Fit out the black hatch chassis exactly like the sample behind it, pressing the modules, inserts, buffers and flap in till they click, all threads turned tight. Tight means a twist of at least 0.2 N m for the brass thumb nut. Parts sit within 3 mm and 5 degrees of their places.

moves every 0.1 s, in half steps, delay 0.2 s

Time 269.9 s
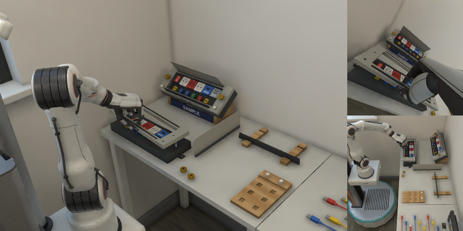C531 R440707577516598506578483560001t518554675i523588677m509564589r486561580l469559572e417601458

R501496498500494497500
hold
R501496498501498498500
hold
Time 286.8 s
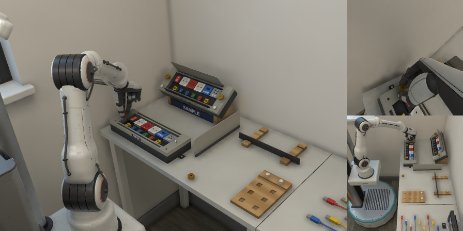C531 R423713618491599505519497598020t522542678i534583679m509583677r486561579l469559572e420606489

Rt500495499i500509499m500507500
Rt500497499r500497508l501497507
Rt500501500i499503500m500503501r500498506l501498505
Rt500503500l502497505
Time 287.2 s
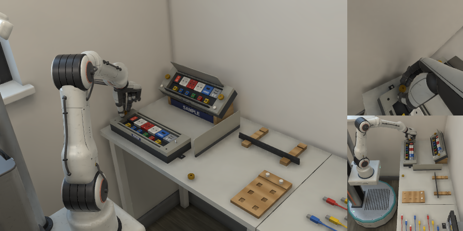C531 R423713618491599505519497598033t522538677i534592678m509590677r486559583l469557575e420606489

R497502495497500492500r500500503l501498504
R495504496493502481500
R518500510496502483500r500500503l501500502
R539498526r500500503l501501502
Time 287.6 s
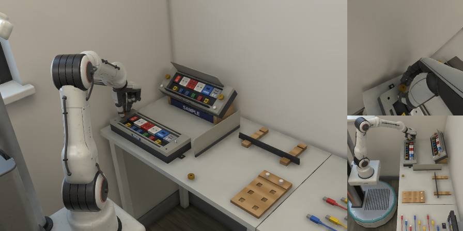C531 R424714618499600502520498598031t522540677i533593678m509592678r486558589l470554582e419606490

R500498527r500500503
R442498518t500504500r500500503l500501502
R432496478t506507500r500499502
R461498442t511514499
